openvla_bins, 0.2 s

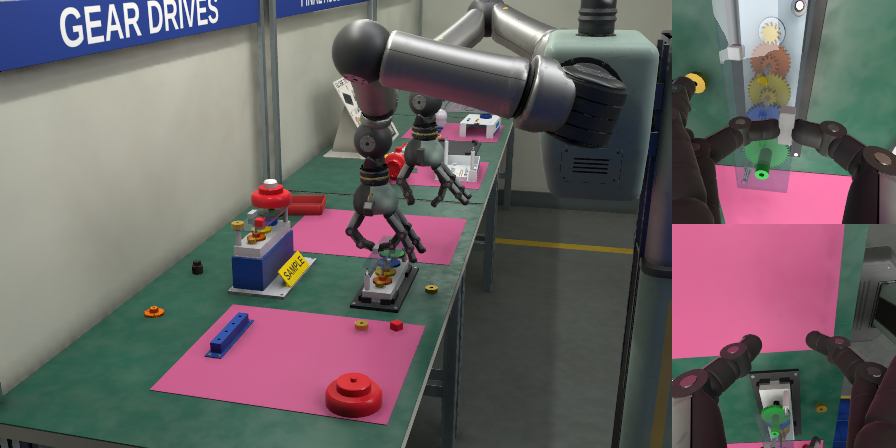R 204 -58 1804, 1 95 32, 96 8 -27, 37, tips 0 -28 145, 23 102 130, 0 26 147, -23 101 131. L 87 55 1594, 6 95 31, -96 -3 28, 7, tips 0 15 129, 23 -78 145, 0 -10 130, -23 -87 141. Base. Camera 642, -1 -95 -32

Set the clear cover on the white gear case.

128 128 128 128 128 128 75 128 128 128 128 128 128 128 128 128 128 128 128 128 135 130 128 128 128 0 128 128 128 128 128 128 128 128 128 128 128 128 128 128 128
